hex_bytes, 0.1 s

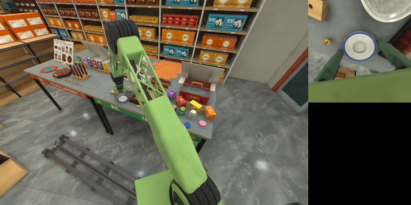R -300 724 824, 0 100 0, 96 0 27, 104. Base. Head -16 43. Camera 745, 0 69 73, 100 0 0

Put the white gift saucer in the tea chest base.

7FE7F880A800800800000800800800800800
